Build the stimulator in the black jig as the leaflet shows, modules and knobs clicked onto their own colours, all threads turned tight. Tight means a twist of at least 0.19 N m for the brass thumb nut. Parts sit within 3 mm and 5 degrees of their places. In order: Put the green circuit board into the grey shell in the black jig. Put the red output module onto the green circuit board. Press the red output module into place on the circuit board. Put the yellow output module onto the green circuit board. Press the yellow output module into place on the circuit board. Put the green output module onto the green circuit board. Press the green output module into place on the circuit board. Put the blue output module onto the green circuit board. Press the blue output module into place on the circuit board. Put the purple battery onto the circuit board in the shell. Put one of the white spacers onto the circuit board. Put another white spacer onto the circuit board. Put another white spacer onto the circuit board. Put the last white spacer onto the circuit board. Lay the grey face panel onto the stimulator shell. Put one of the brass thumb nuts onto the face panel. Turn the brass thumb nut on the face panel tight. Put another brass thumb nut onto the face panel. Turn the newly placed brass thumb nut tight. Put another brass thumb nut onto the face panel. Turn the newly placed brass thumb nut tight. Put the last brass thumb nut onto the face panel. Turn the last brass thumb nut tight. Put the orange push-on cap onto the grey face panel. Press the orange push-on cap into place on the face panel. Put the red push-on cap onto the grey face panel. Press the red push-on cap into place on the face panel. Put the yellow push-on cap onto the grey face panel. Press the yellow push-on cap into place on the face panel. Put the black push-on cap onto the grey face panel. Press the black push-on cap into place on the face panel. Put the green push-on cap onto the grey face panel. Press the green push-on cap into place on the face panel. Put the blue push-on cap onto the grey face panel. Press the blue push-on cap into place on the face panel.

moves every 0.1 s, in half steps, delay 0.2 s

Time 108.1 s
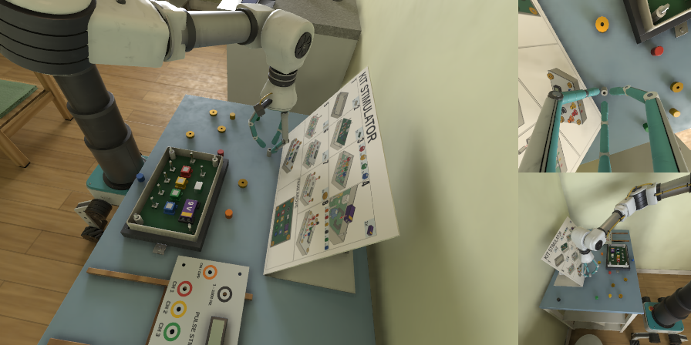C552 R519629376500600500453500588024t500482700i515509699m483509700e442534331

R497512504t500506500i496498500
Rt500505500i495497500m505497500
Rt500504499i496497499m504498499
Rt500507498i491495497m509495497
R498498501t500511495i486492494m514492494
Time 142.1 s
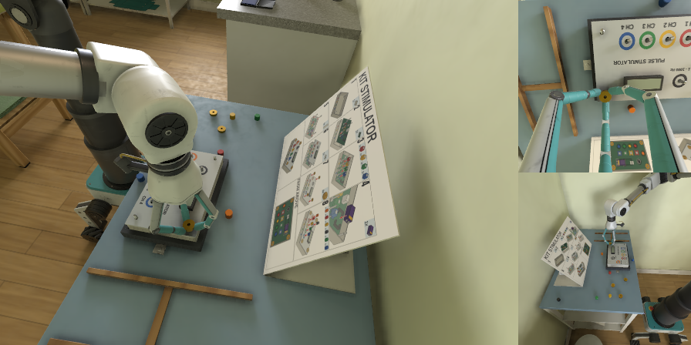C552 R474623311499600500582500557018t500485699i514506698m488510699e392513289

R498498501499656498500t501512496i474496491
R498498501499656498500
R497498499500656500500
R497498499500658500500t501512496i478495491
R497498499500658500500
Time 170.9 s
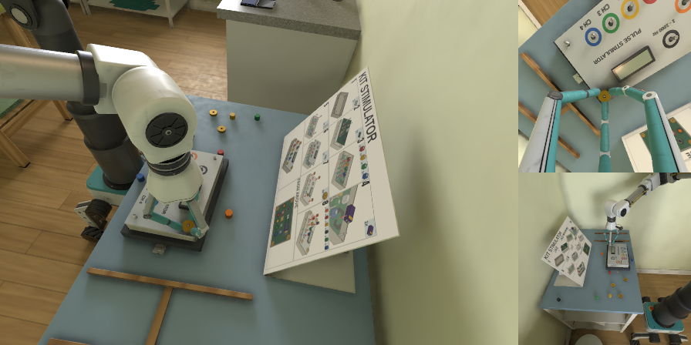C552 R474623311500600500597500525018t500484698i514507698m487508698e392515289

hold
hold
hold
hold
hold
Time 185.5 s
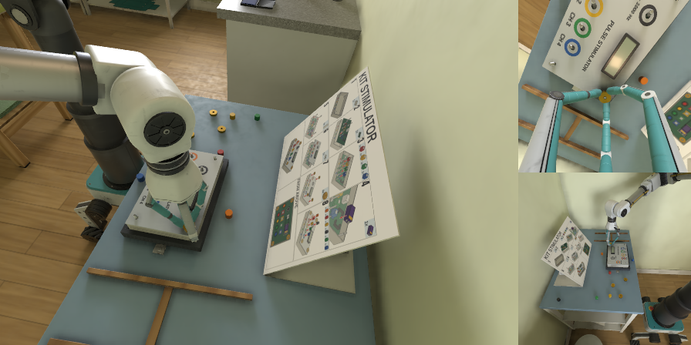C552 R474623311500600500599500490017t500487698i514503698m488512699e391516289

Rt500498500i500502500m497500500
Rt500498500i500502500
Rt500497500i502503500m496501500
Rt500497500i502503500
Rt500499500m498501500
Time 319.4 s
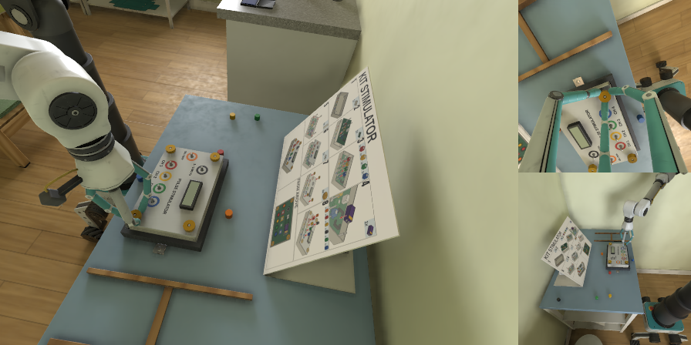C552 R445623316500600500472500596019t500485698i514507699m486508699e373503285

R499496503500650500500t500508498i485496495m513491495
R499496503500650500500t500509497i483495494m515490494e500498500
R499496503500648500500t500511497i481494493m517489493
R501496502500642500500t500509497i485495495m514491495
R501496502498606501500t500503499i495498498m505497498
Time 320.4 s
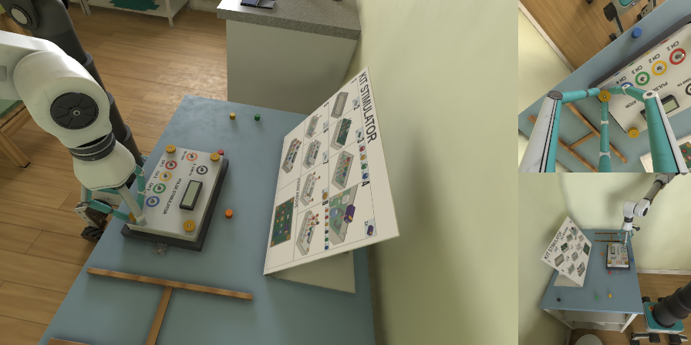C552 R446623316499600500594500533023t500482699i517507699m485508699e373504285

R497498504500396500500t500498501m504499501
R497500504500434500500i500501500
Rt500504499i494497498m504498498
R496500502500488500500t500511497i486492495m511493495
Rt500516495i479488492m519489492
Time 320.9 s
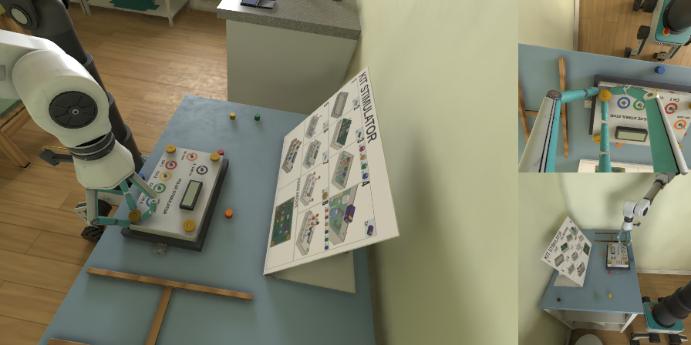C552 R446623316500600500549500587025t500480700i517510700m486508700e373504285

Rt500515495i479488492m520489492
hold
Rt500513496
R498496501500508500500i481487492
R498496501500524500500
R496496502500538500500
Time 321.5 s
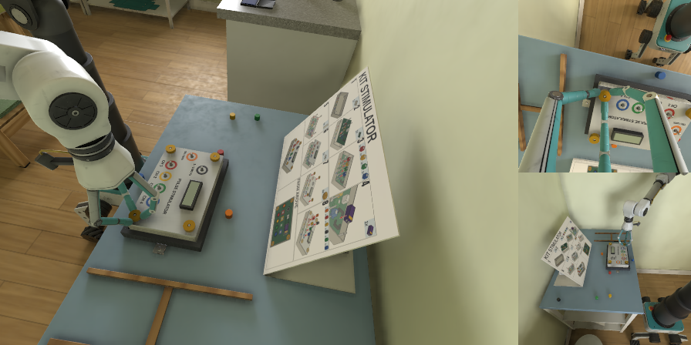C552 R445623316500600500547500588019t500485698i514509699m487508699e373504285

R496498502499546498500e502492499
R497498504499548498500i479489492m518488492
R497496504500548500500
R497496504500548500500m516486492
R497496504500550500500
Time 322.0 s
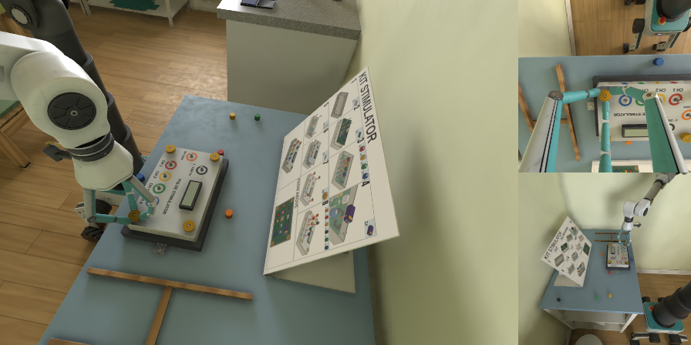C552 R445623316500600500571500571018t500485698i515507699m489509699e373503285

R499496503498544501500i478491491
R499496503498534501500
R499498503500524500500i477492491m515485492
R499498503500496500500
Ri477493492m514484493
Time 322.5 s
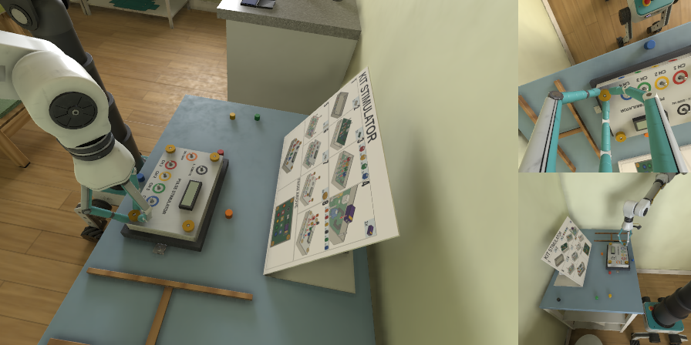C552 R445623316500600500588500548018t500484698i515507699m489509698e373504285

hold
hold
hold
R496496502499508498500t500517494i474489489m519481490
R496496502499516498500t500529487i460481479m533473480
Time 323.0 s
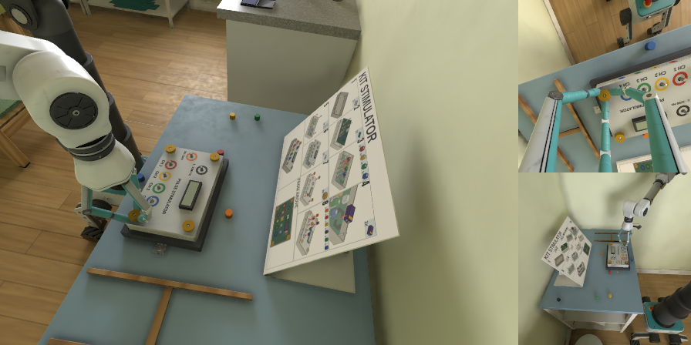C552 R445623316500600500585500552018t500484698i514509699m489508699e373504285

R497496504499524498500t500534484i455477474m538470475
R499496503500526500500
R499494503500526500500i456475474m538469474
R499494503500526500500i457475474
R499496503500526500500m537469475
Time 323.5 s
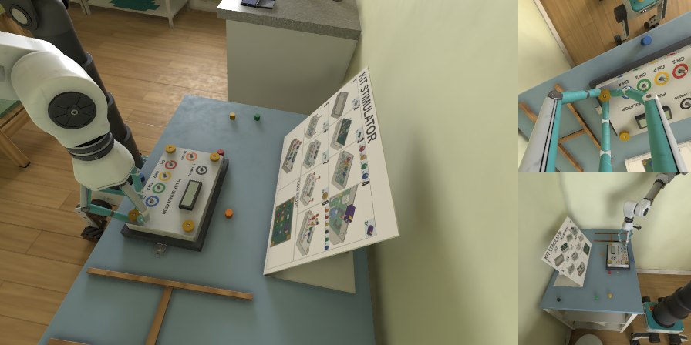C552 R445623316500600500592500540016t500485698i512509698m490509698e373504285

R499496503500526500500
R499494503500526500500
R497494504500526500500m535468476
R497494504499526498500
R497496504499524498500
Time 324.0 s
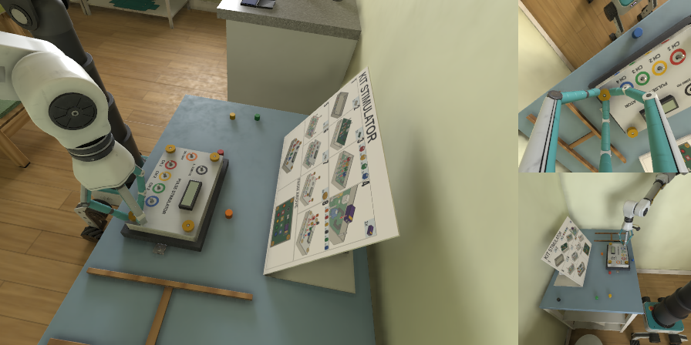C552 R445623316500600500597500523016t500484698i513507698m491509698e373504285

R497496504500520500500i455478474m534466476
R497494504500516500500
R497494504500512500500
R497494504498510501500
R497496504498510501500i454479474m533465476
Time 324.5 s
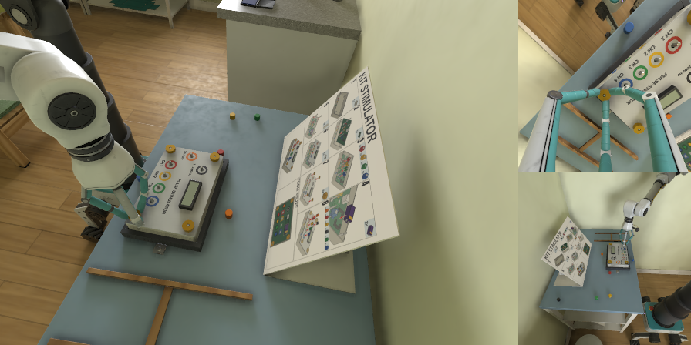C552 R445623316500600500599500510016t500484698i514507698m491508698e372504285

R497496504500510500500
R497496504500510500500
R497494504500510500500
R497494504500510500500m532464475
R497496504500510500500
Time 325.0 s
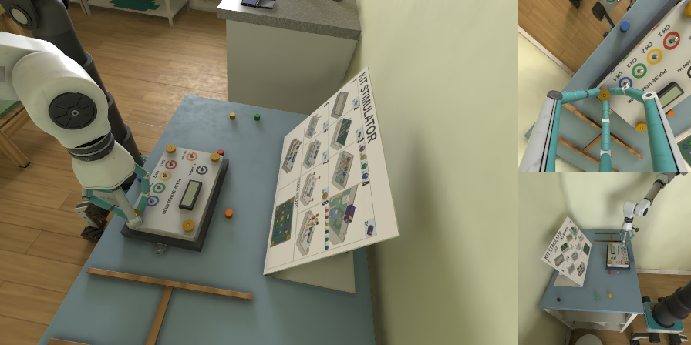C552 R445623316500600500600500504016t500484698i513507698m491508698e372504285

R497496504500510500500
R497494504500510500500
R497494504500510500500i455480475m532463476
R497494504500510500500
R497496504499510498500
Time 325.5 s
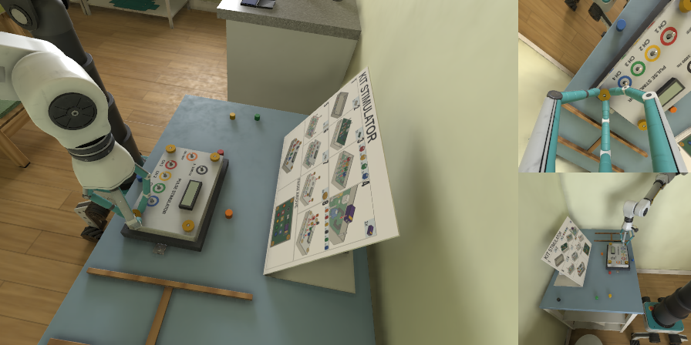C552 R445623316500600500600500498016t500484698i513507698m491508698e372504285

R497496504497510499500t501534485m531462475
R497496504500500500500
hold
hold
hold
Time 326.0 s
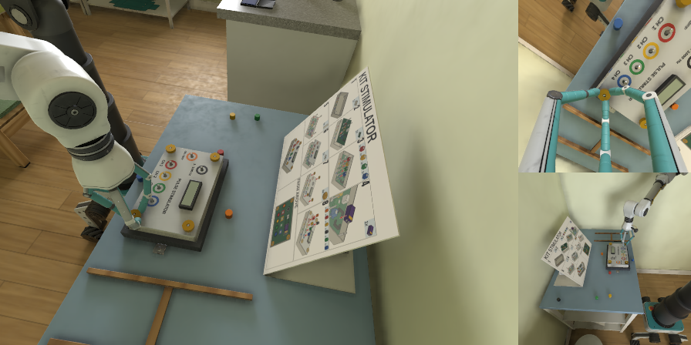C552 R445623316500600500600500496016t500484698i513507698m490508698e372504285

Rt501534485i455481475m531461475
Rt501533486i458481477m532464476
Rt500516494i478491491m515481491
Rt500500499i500500501m500500501
Rt500499500i501500500m499500500
Rt500499500i501501500m499500500
Rt500499500i501501499m499500499
Rt500497500i502502499m498500499
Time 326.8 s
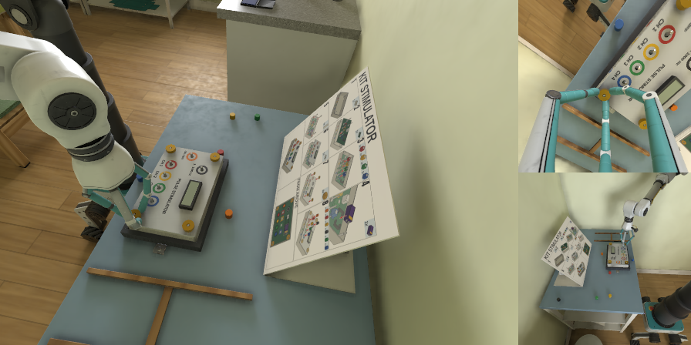C552 R445623316500600500600500496021t500482698i515508699m488510699e372504285

Rm498500499
Rt500499500i501501500m498500499
Rt500502500m499500500
Rt500501501i502501501m496501501
Rt500499501m495501501
Rt500497501i502501501
Rm497501501
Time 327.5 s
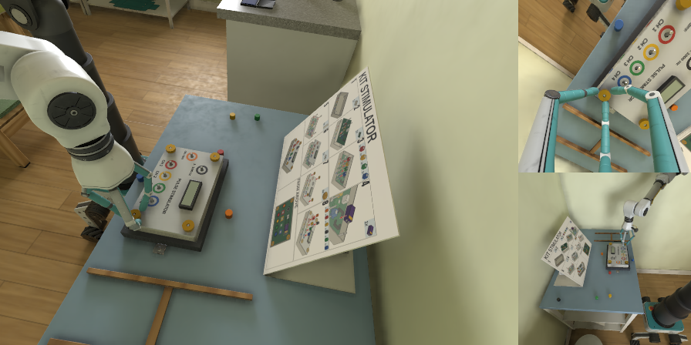C552 R445623316500600500600500496027t500480698i518510699m484511698e372504285

hold
Rt500499500i501501500
hold
Rt500502500i497498500m503498500
R497496504t500504500i496498500m504497500
R497496506i496498500m504497500
Rt500504500i496498500m504497500
Rt500504500i496498500m504498500
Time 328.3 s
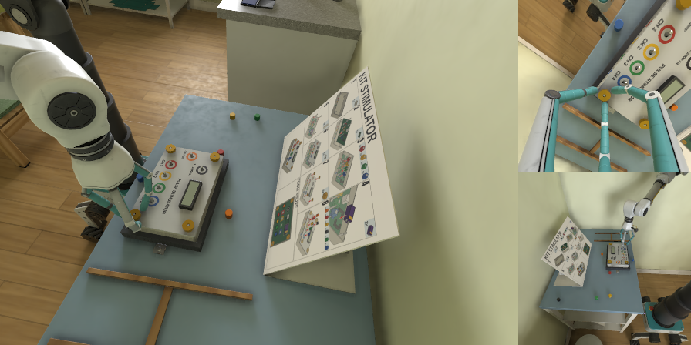C552 R445623316500600500600500496027t500480699i517510699m483510699e372504285

Rm501500500
Rt500506498i492495497m509495497
Rt500517493i477486489m524486489
Rt500523490i470482484m532481484
Rt500522491i471483485m531482485
Rt500522492i469482485m532483485
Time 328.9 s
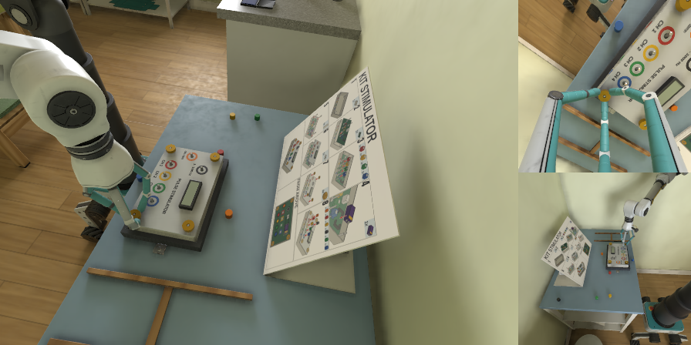C552 R445623316500600500600500496018t500485698i513508699m486507699e372504285

Rt500523491i469481484m533484484
R499496503500502500500
R499496503500508500500
R499496503498516501500
R500496504497522499500
R500496504499524498500
R500496504500526500500
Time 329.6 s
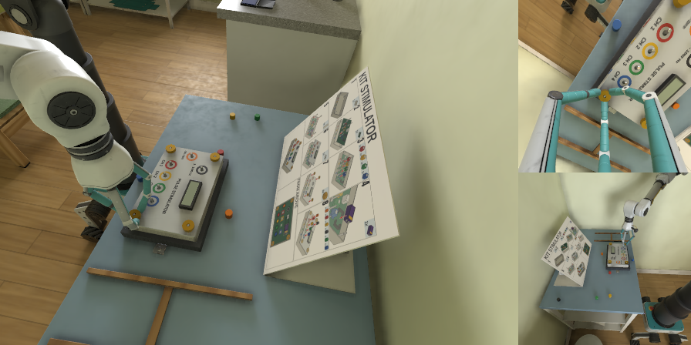C552 R445623316500600500599500489017t500485698i513507699m487508699e372504285

R499496503500526500500t500526489i462480480m535480481
R500496504500526500500t500530487i457479476m539477478
R500496504500526500500t500533485i453477473m541474475
R500496504500526500500i452478472m540473475
R498496505500526500500i452480473
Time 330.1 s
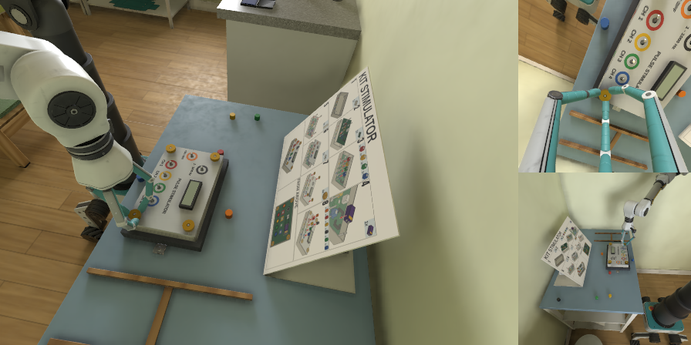C552 R445623316500600500596500471017t500485697i516505699m490509698e372505285

R499496507500526500500i451481473m538472476
R499496507500524500500i450482473m537471476
R500496504500520500500i449482472m537469475
R499496503500514500500t500528488i455486477m535469477
R498496501500510500500t500526490i458489480m532470480
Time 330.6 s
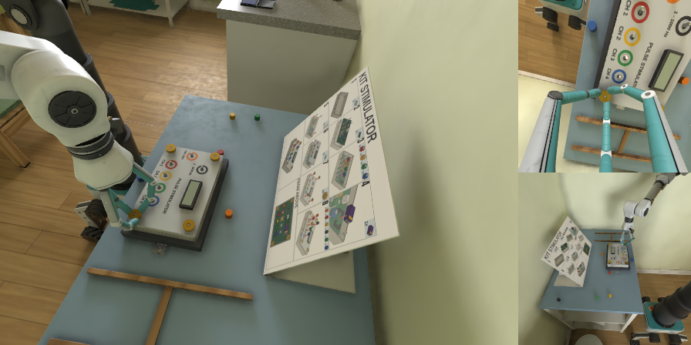C552 R445623317500600500589500455016t500486697i514503698m489511699e372505285

R498496501500508500500t501521492i463494484m527472484
R498496501500508500500m526471484
R498496501500510500500t501525490i458492480m530468480
R498496501500516500500t501528488i454490477m534466476
R498496501500518500500t501532486i450489473m538463472
